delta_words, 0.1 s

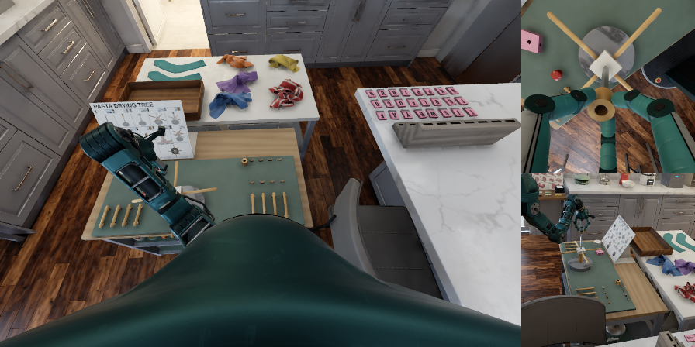R -343 536 315, 0 100 0, 39 1 -92, 25, tips 0 -25 152, 12 7 152, -21 12 152. Base. Head -2 60. Camera 864, 0 86 50, 100 0 0

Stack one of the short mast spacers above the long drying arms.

R down 5 near 1 tipright 1 close 15t500506498i497497498m506493497 B500500500
